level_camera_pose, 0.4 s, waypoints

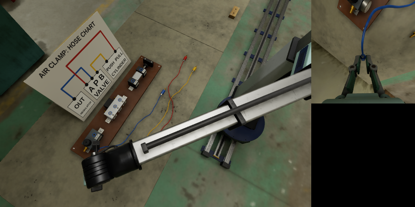R -199 668 -41, -31 94 -14, 93 33 16, 15. Base. Camera 793, 4 93 36, 100 -4 0
R450667240469594486593533516015 B500500500

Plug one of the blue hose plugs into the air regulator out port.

R454666259459590513579528554000
